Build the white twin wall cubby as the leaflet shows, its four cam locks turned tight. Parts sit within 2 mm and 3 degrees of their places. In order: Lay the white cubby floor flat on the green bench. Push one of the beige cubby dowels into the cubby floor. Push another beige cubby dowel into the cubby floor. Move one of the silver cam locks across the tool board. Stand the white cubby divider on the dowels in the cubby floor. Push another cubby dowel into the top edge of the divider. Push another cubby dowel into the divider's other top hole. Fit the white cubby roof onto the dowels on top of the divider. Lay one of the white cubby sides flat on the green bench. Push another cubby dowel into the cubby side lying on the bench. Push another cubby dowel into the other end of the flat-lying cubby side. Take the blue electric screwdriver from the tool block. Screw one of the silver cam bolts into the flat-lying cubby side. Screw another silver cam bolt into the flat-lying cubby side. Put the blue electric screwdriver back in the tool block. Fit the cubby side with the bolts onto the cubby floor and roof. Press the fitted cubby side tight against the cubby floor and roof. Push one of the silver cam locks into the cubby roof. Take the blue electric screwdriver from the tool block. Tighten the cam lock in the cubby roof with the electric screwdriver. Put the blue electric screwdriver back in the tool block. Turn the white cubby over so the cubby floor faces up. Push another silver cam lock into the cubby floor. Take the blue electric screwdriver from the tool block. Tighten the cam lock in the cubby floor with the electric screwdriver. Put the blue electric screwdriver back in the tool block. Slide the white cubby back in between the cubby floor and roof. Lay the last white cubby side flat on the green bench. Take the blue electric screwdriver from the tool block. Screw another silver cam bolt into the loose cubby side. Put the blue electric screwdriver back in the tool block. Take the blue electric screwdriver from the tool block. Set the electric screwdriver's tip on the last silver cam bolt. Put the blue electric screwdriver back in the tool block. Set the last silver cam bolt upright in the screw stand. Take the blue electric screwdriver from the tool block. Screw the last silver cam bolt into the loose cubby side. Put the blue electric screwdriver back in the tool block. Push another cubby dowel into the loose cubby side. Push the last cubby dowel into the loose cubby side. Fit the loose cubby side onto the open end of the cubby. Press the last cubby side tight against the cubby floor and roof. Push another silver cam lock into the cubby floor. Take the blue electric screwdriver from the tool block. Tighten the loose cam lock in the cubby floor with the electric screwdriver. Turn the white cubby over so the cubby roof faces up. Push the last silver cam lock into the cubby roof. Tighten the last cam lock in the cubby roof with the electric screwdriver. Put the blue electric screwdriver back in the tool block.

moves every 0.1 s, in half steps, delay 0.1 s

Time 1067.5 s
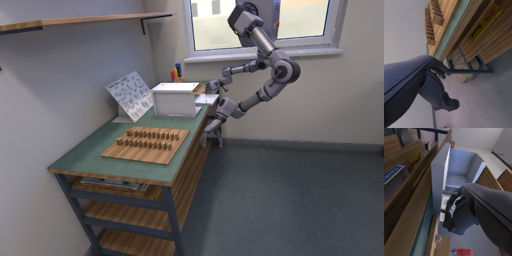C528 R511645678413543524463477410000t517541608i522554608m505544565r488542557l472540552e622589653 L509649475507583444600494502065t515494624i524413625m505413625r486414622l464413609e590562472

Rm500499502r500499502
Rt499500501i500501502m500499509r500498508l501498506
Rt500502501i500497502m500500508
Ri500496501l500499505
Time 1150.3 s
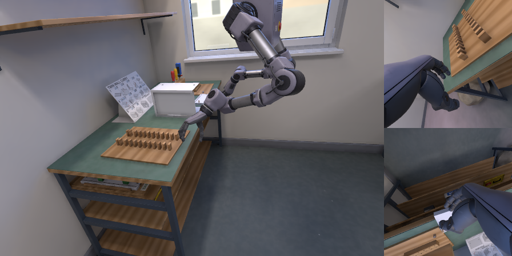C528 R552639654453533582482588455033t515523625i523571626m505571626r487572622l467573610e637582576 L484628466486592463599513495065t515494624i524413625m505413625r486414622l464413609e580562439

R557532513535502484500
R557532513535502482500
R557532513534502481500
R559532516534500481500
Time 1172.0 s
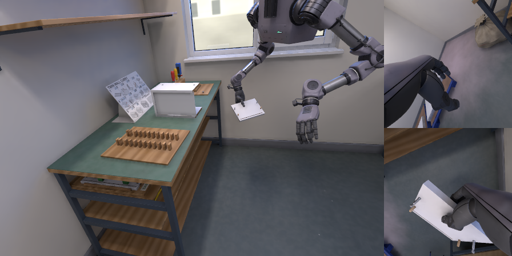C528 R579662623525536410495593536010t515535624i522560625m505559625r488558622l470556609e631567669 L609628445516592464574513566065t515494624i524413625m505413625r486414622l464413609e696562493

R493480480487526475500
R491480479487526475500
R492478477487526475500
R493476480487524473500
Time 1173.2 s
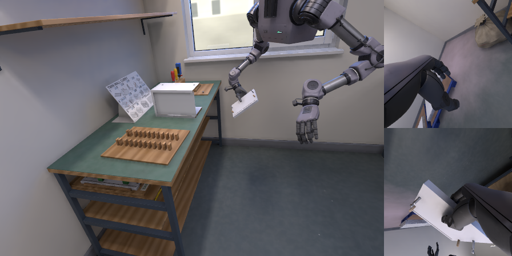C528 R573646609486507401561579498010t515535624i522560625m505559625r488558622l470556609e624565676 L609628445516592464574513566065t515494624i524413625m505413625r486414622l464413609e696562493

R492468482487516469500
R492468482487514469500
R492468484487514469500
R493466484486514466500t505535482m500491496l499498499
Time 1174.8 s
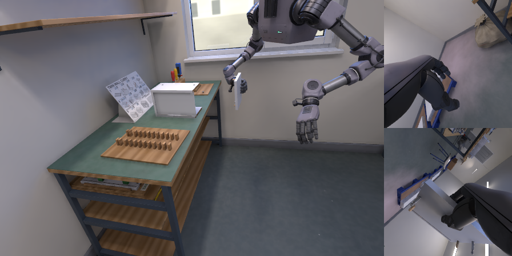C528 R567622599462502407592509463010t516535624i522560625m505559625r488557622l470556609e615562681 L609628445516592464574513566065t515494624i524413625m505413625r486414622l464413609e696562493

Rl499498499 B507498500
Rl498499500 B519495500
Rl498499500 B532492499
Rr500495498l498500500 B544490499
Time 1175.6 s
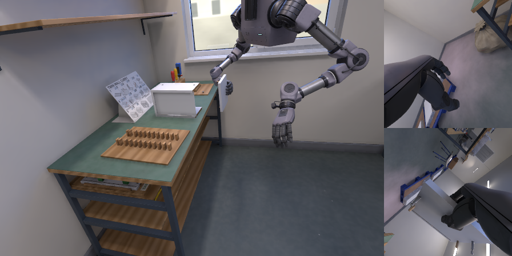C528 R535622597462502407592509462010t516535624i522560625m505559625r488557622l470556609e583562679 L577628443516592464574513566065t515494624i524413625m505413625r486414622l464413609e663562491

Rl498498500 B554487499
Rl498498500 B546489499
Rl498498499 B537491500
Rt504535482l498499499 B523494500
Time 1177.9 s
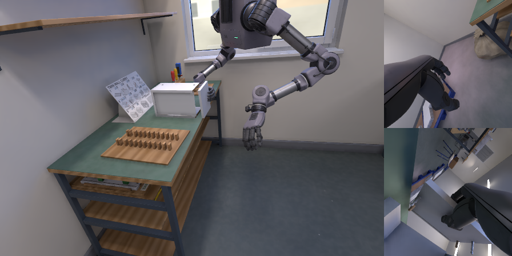C528 R510630596463502407593509463010t515534624i522560625m505559625r488557622l470555609e560569671 L553628442516592464574513566065t515494624i524413625m505413625r486414622l464413609e639562490

Rl498499500
Rl497500500
Rl497500500
Rl497499500
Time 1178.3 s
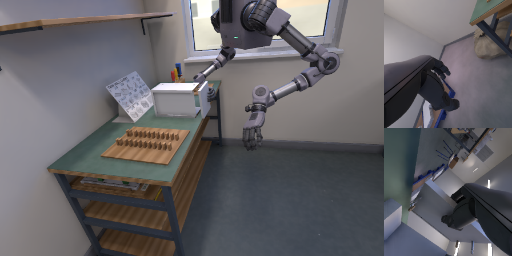C528 R510630596463502407593509463010t515535624i522560625m505559625r488557622l470556609e561569671 L553628442516592464574513566065t515494624i524413625m505413625r486414622l464413609e639562490

Rt504534483l497499500
Rl497499500
Rl497498500
R492502503497498503500l497498500
R487508505491496505500l497498500
R483510504490496504500l497498499
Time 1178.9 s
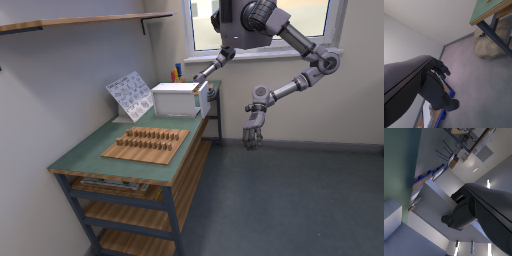C528 R509630596464500407593509464010t515534624i522560625m505559625r488557622l470556609e559571670 L553628442516592464574513566065t515494624i524413625m505413625r486414622l464413609e639562490

R486510503490496504500l497498499
R490510502l497499500
R495508502l497500500
R499504502l497500500
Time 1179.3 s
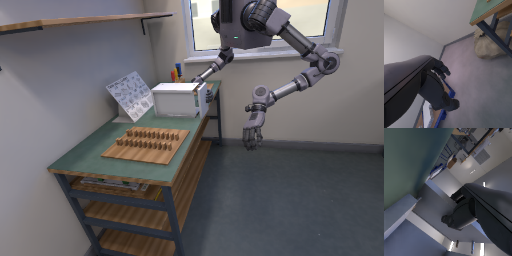C528 R507632597466494406593509466010t515534624i522560625m505559625r488557622l470556609e556574667 L553628442516592463574513566065t515494624i524413625m505413625r486414622l464413609e639562490

R499504502l497499500
Rl497499500
Ri498478490l497499500
Rl497499500
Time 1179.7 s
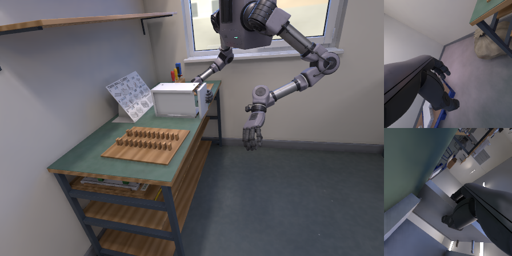C528 R507632596466494406593509466010t514534624i522559625m505559625r488558622l470557609e556575666 L553628442516592464574513566065t515494624i524413625m505413625r486414622l464413609e639562490

Rl497499500
Rl497499500
Rl497499500
Rl497499500
R502504505501500498500r500494498l497499500
R501502509502502496500l497499500
R496502509502502496500l497499500
R494502508l497499500
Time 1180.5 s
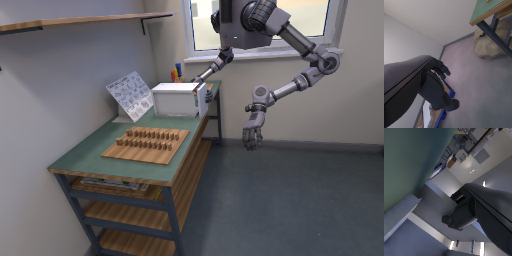C528 R506632597465495406593508465010t514534624i522559625m505559625r488558622l470557609e556574667 L553628442516592464574513566065t515494624i524413625m505413625r486414622l464413609e639562490

R493502506l497499500
R491504505
R491504505
R490502504
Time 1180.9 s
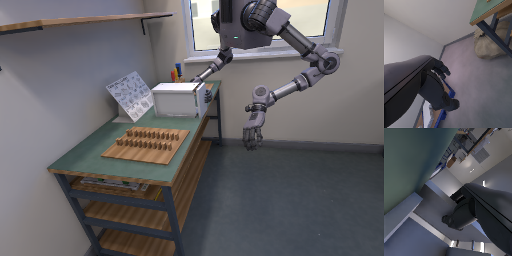C528 R505632598465495406593508465010t514534624i522560625m505559625r488558622l470557609e555575667 L553628442516592464574513566065t515494624i524413625m505413625r486414622l464413609e639562490

R490502504
R490504504
R492504503
hold
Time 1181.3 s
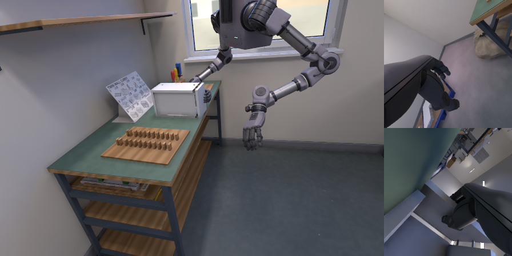C528 R503632599466495406593508465010t514534624i522560625m505559625r488558622l470557609e553575667 L553628442516592464574513566065t515494624i524413625m505413625r486414622l464413609e639562490

hold
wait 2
R499502502
R500500500
hold
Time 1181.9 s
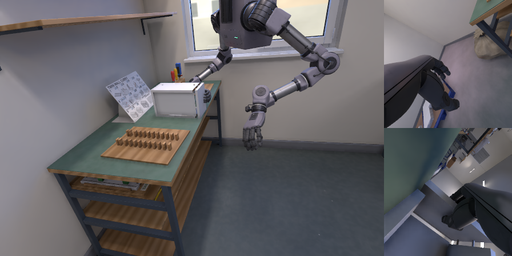C528 R503632599465495406593508465010t514534624i522559625m505559625r488558622l470557609e554575667 L553628442516592464574513566065t515494624i524413625m505413625r486414622l464413609e639562490

R500500500
hold
Rt506534483m500492497r500493497l500499500
Rt504527489i499483493m500494498r500495498
Rt501510497i500494498m500498499r500498499
R500502500t499500500i500501500m500500499r500501500l500501500
Rt500499500m500501500
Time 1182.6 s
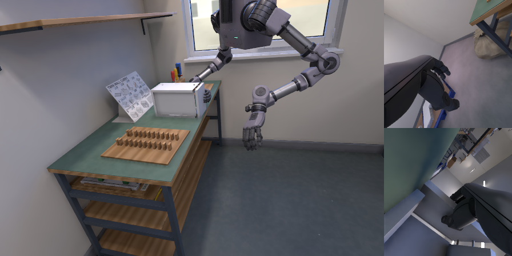C528 R503632599465495406593508465012t515533624i522560625m505560626r488558622l470556609e554574667 L553628442516592464574513566065t515494624i524413625m505413625r486414622l464413609e639562490

Ri500501500m500501500r500501500l500502500
Rt500500499i500501500m500501500r500501500l500502500
Rt500498499i500503500m500503500r500503500l499504500
Rt500494500i501507500m500507500r499508500l498507500
Rt501490500i501510500m500509500r499509499l498511500
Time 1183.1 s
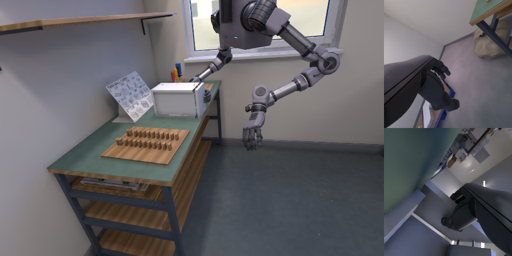C528 R503633599465495406593508465017t514531624i522563625m505562625r488561622l469560609e554575667 L553628442516592464574513566065t515494624i524413625m505413625r486414622l464413609e639562490

Rt501490501i501510501m500510500r499509499l497512500
Rt500494500i501506500r499508500
Ri500502500
hold
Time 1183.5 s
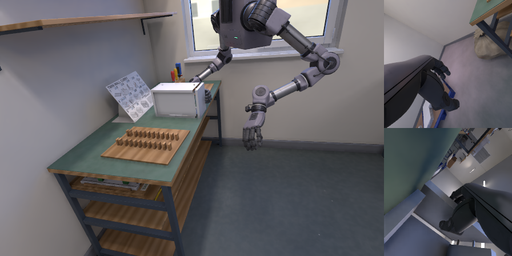C528 R503633599465495406593508465037t515521624i523573625m505573626r487572622l467573609e554575667 L553628442516592464574513566065t515494624i524413625m505413625r486414622l464413609e639562490

hold
hold
hold
R508500518
R514502538
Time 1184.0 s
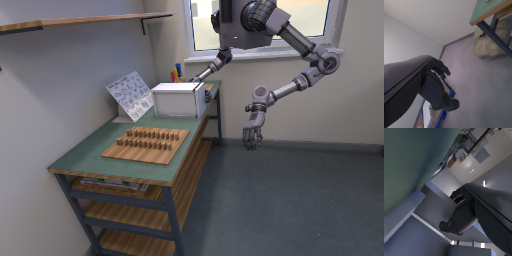C528 R504633600465495406593508465038t515520624i523573625m505573626r487573622l466573609e554574668 L553628441516592463574513566065t515494624i524413625m505413625r486414622l464413609e639562490

R519502549
R517502548
R516502541
R513502536
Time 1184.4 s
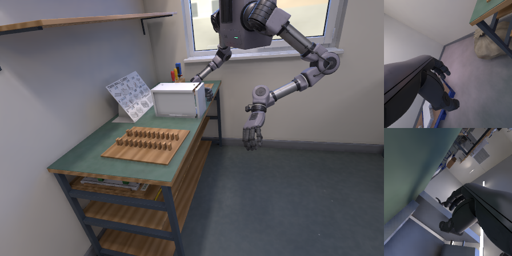C528 R507633610465495406593508465038t515520624i523573625m505573626r487573622l466573609e553570673 L553628442516592464574513566065t515494624i524413625m505413625r486414622l464413609e639562490

R511502526
R505502513
R502500505
hold
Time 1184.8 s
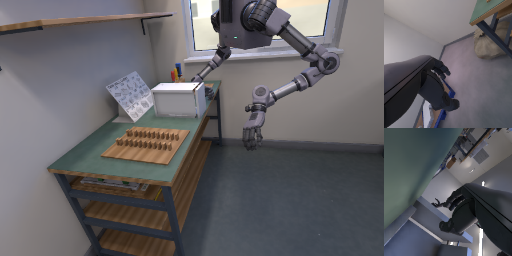C528 R509633614465495406593508465038t515520624i523573625m505573626r487573622l466573609e553568674 L553628442516592464574513566065t515494624i524413625m505413625r486414622l464413609e639562490

R500500500
hold
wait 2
R521500502497490512500t500501500i500499500m500498500r500498500l500498500 L464480492499506502500t500497500i500502500m500502500r500501499l500502500
R542502502494482526500t500504500i500495500m500494500r500495500l501495500 L427458483498514504500t500494500i499505500m500505500r500504499l501505500
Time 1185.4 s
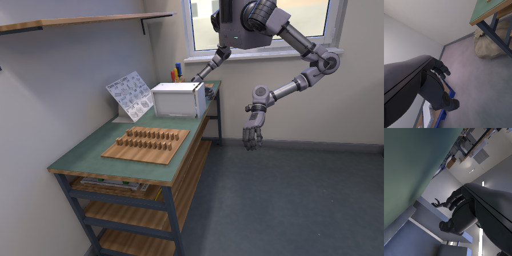C528 R509633614466495406593509465038t515520624i523573625m505573626r487573622l466573609e553568674 L552628442516592464574513566065t515494624i524413625m505413625r486414622l464413609e638563489

R551502502493480532500r500494500 L408446477500518504500m500505500r500505500
R551502502494480530500t500504500i500495500m500494500r500494500l501495500 L412448477500516504500t500495500i500505500m500505500r500505500l501504500
R552502504494480530500t500503501i500495500m500494500r501494500l501495500 L415450480498516504500t500495500i500505500m500505500r500505500l501504500
R550502504493480532500t500503500i500495500m500494500r500494500 L413450481498516506500i500505500m500505500r500505500l501504500
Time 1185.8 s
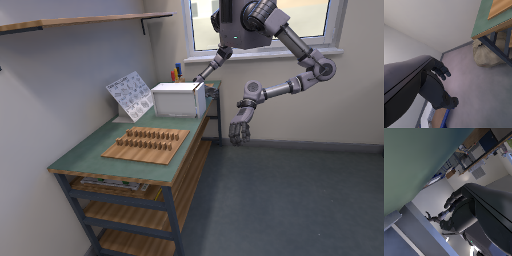C528 R521633614483484403593528479027t515525624i522568625m505567626r487567622l468568609e557568674 L533617437509592462581516556053t515487624i524419625m505419625r486419622l465419610e628570479

R550502504493480532500t500504500i500495500m500494500r501494500l501496500 L411448479498516506500t500496500i500505500m500505500r500505500l501504500
R551502502492478529500t500505500i500495500m500494500r501494500l501496500 L412448477498518504500t500496500i500505500m500505500r500505500l501504500
R549500501492478529500i500495500m500494500r501494500l501496500 L414448477500518504500t500496500i500505500m500505500r500505500l501504500
R551500502493480532500t500504500i500495500m500494500r501494500l501496500 L411448479500516506500t500496500i500505500m500505500r500505500l501504500
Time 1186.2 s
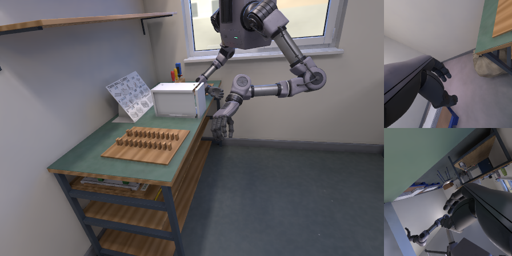C528 R533633615502476403587548490016t515529624i522562625m505559626r488559622l469562609e561566674 L514606432501592460587519545042t515483624i523425625m505425625r487425622l466424610e613576471

R551500502493480532500t500505500i500495500m500494500r501494500l501496500 L413450479498516506500t500496500i500505500m500505500r500505500l501504500
R550500504494480530500t500505500i500495500m500494500r501494500l501496500 L413450481498516504500t500496500i500505500m500505500r500505500l501504500
R548500500494480530500t500505500i499495500l501496500 L414450477498516504500t500496500i500505500m500505500r500505500l501504500
R552500500493480532500t500505500i499494500m500498499l501496500 L412448477500518506500t500496500i500505500m500505500r500505500l501505500
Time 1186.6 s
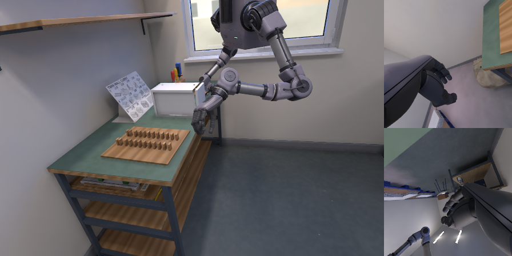C528 R544633616522474406574567499004t515535625i521556626m505552626r489552622l470557609e567563675 L495595427493591460591522534031t515478624i522431625m505432625r487431622l467429610e594581466

R551498502493480532500t500505500l501496500 L413450479500516506500t500496500i500505500m500505500r500505500l501505500
R551498502494480530500t500505500l501497500 L415450480498516504500t500496500i500505500m500505500r500505500l501505500
R549500503494480530500t500504500 L413450479498516504500t500496500i500505500m500505500r500505500l501506500
R548500498492480529500t501510496i500494497m500497499 L420452478498514506500t500496500i500505500m500505500r500505500l501506500
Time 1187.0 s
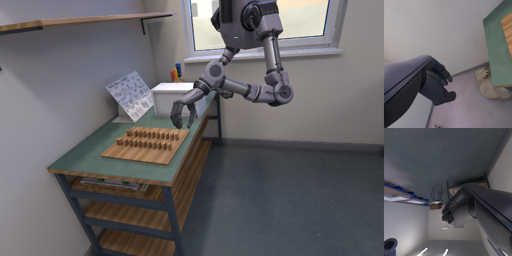C528 R556633617542477412556583505000t515539625i521551626m505551625r489551622l471553609e574559675 L476584422485591461594525523021t515473624i522437625m505438625r488437622l468435610e573582463

R550502499492480529500t503523489i499487494m500494497 L449468488500510504500t500496500i500505500m500505500r500505500l501506500
R549504501494480530500t504527487i499485493m500492497 Lt500496500i499505500m500506500r500505500l501506500
R549510501495482528500t503517493i499489496m500495498 Lt500495500i499505500m500506500r500505500l501506500
R545520501495484524500t502507498i499494498m500498499 Lt500495500i499506500m500506500r500505500l501506500
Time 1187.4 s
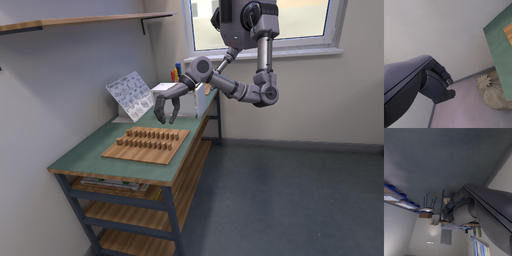C528 R567634617559484421536593507000t514544623i521551625m505550625r489551622l471553609e583555673 L467579420481591462595527517010t515469624i521443626m505444626r488443622l470442610e566581462

R529548499495490517500t501499500i500498499m500500499 Lt500495500i499506500r500505500l501505500
R513566499498494510500i500498499m500501500 Lt500495500
R507548499m500500501 Lt500495500
R503516499m500499500 Lt500495500m500501500
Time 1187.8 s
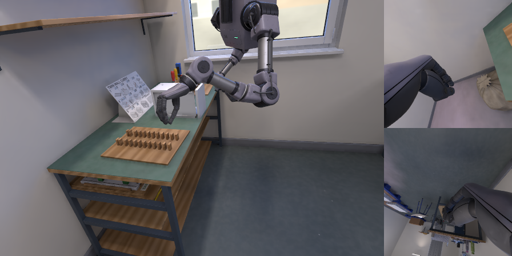C528 R573645617566488426525597506000t514541624i521551625m505550625r489551622l471553609e587562664 L467579420481590462595527517000t515463624i521449626m505449626r489449622l471448610e566581462

Lt500495500
Lt500495498i500503498m500502499
Lt501486495i499508497m500504498
Lt502485494i499509496
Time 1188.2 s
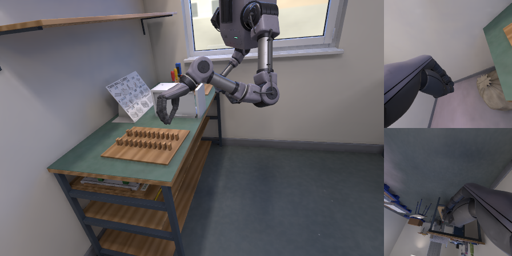C528 R573645617566488426525597507000t515541624i521551625m505550625r489551622l471553609e587562663 L467579420481590462595527517000t515459624i521449626m505450625r489449622l471448610e566581462

Lt501490497i500506498m500502499
Lt501498500i500503499m500500499 B500501496
Lt501498499i500502499 B501503489
Lt501498499m500501500 B503506481
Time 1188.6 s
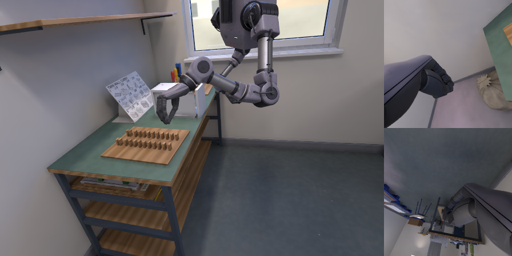C528 R574645617565489425525597507000t515541624i521551625m505550625r489551622l471553609e588562663 L466579421481591462595527516000t515458624i521449626m505450625r489449622l471448610e565581461

Lm500501500 B504508474
B505510466
B505512459
B506515452
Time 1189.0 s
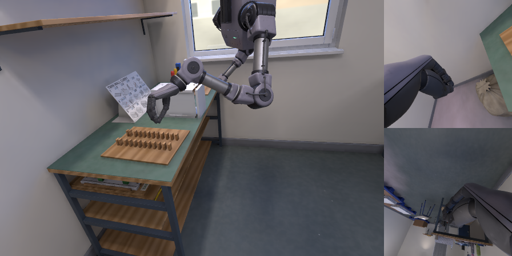C528 R578645612559489420525597505000t515541624i521551625m505550625r489551622l471553609e597562656 L453579426478590464596527508000t515459624i521449625m505450625r489449622l471448610e554581458

B507516447
B509518440
B510519435
Rt501503499 B510521430
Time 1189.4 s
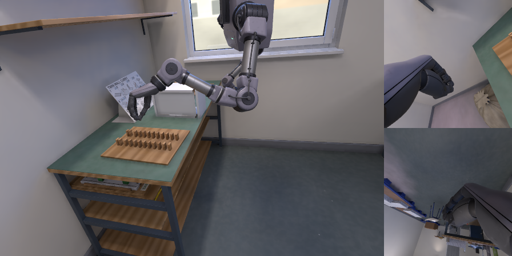C528 R584645602544489411526597500000t515541624i521551625m505550625r489551622l471553609e611562641 L431579439472590468596527492000t515459624i521449625m505450625r489449622l471448610e535581454

B510522426
B511523423
B512524419
Ri500497499 B513524417
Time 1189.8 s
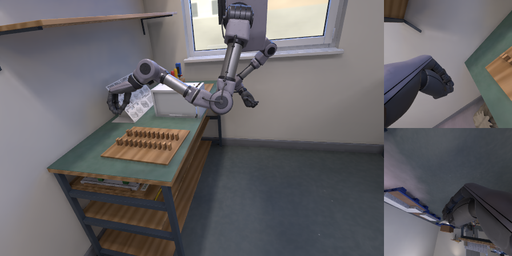C528 R591645587523488403525597495000t515541624i521551625m505550625r489551622l471553609e626562618 L404579463466591475592527471000t515459624i521449625m505450625r489449622l471448610e508581453

B512524417
B512525416
L500500500 B512525416
B513524417
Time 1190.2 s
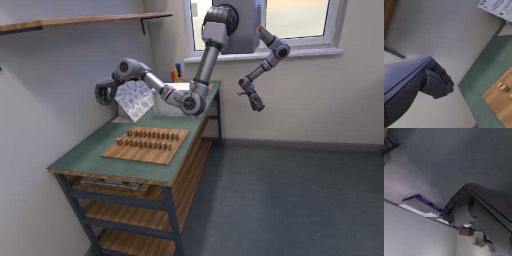C528 R594645569498489401523597488000t515541624i521551625m505550625r489551622l471553609e635562590 L382579495461591484582527449000t515459624i521449625m505450625r489449622l471448610e480581460

B513524418
B512523421
B511522425
Li500503499 B510522426
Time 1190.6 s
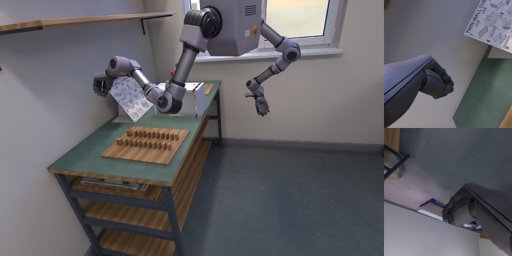C528 R591645552474488404519597483000t515541624i521551625m505550625r489551622l471553609e637562562 L368579531458591494567527431000t515459624i521449625m505450625r489449622l471448610e456581474

B509520432
B509519437
B509517442
B507516448
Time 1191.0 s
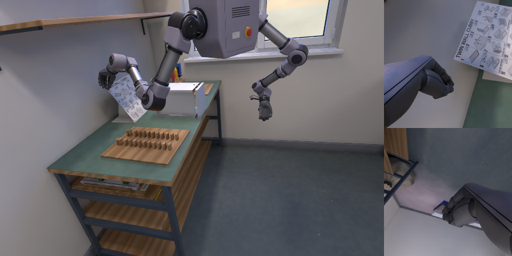C528 R587645538456489411516597480000t515541624i521551625m505550625r489551622l471553609e634562540 L364579562458591503552527419000t515459624i521449625m505450625r489449622l471448610e439581488

B506514454
B505512460
B504509468
B503507476
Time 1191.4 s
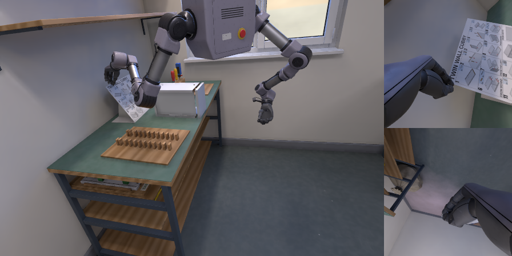C528 R582645529444488418513597478000t515541624i521551625m505550625r489551622l471553609e630562526 L365579583458590509540527412000t515459624i521449625m505450625r489449622l471448610e430581498

B502505484
B501503492
Ri500498499
L500500500
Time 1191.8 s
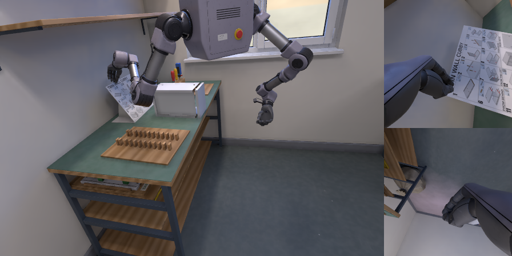C528 R581645527441488420512597477000t515541624i521551625m505550625r489551622l471553609e629562523 L366579590459590511536527411000t515459624i521449625m505450625r489449622l471448610e427581501

hold
hold
R488498502507498514500 L521522513496508488500
R479496504512496529500 L541546526493516475500
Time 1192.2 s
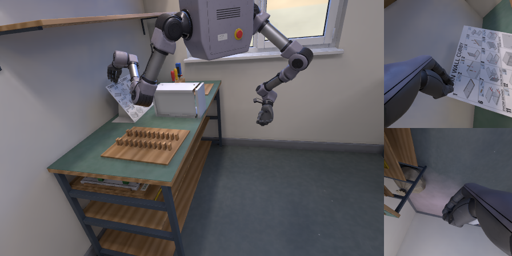C528 R581645527441488420511597478000t515541624i521551625m505550625r489551622l471553609e629562523 L366580589459591511536527411000t515459624i521449625m505450625r489449622l471448610e428582502

R474494506514494534500 L552556532491520468500
R474494506517494533500 L550554531491522468500
R472494506518496535500 L549556529491522468500
R474494506517496533500 L548554531491520468500
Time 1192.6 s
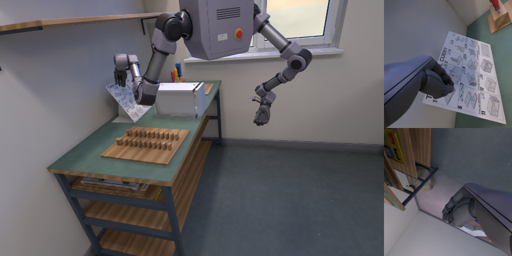C528 R575644527448484416487599489000t515541624i521551625m505550625r489551622l471553609e627564523 L377592596483598509527514405000t515459624i521449625m505450625r489449622l471448610e430583508

R478494506517496531500 L550554531491520470500
R475494507519496532500 L550554531491520470500
R475496507519496532500 L548556531493520469500
R475496507519496532500 L548556531493520469500
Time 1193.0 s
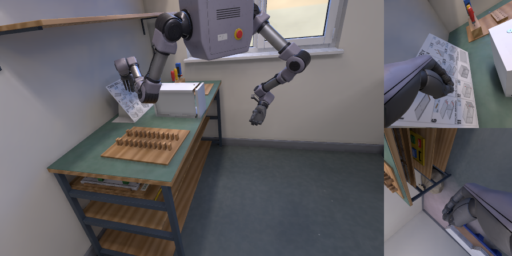C528 R570643529455484412464593501000t515541624i521551625m505550625r489551622l471553609e625566523 L389604603506600503514502401000t515459624i521449625m505450625r489449622l471448610e433583517

R477496508519498532500 L548554531491520470500
R477496508520498530500 L549556533491520470500
R477496508522498531500 L549558533491520470500
R475496507522498531500 L548558531493520471500
